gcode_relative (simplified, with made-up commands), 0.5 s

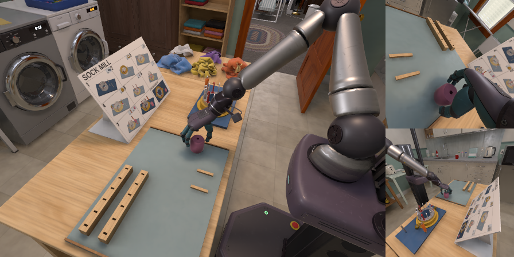R 473 -7 57, 0 1 -100, 75 66 0, 64, tips 15 7 125, 24 86 126, 6 85 125, -10 40 66, -21 39 60. Base. Camera 286 516 624, 28 -69 -67, -90 -43 7

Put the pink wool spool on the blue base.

G91 G1 X0.2 Y-0.1 Z-1.0 A0.0 B0.0 C0.0 S46.9
M100 (thumb) 0.0 5.8 0.0
M100 (index) 0.0 -8.3 0.0
M100 (middle) -0.1 -8.0 0.1
